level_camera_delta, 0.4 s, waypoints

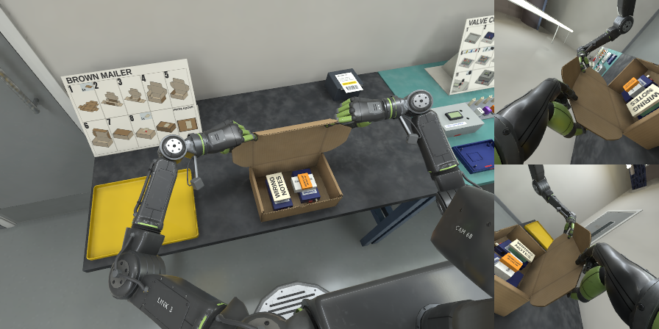R 266 632 547, -63 75 18, -77 -58 -25, 34, tips 14 13 124, 15 80 125, 6 44 75, -10 40 66, -22 39 60. L -11 634 484, 47 75 45, -81 58 -12, 35, tips 14 -12 124, 15 -80 125, 7 -44 74, -10 -40 66, -21 -39 59. Base. Camera 848, -1 84 54, 100 1 0

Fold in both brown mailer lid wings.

R496500490501546497499t501501500i500500500m500500500r500500500l500500500 L509499491500455503499t502498501i499500500m500500499r500500499l500500500 B500500500
